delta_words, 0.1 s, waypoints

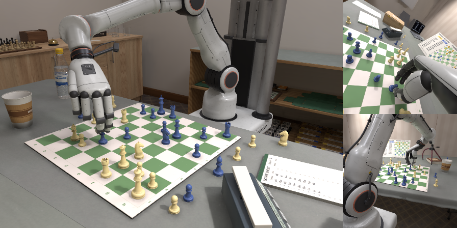R -203 346 751, 1 100 1, 43 1 -90, 22, tips 21 45 177, 34 88 178, 9 88 178, -14 57 94, -30 56 85. Base. Camera 415, 1 38 92, 100 -2 0

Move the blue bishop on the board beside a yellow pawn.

R down 10 tipaway 0 close 3t500503500i500497500m500498500r500500500l500500498 B501500500
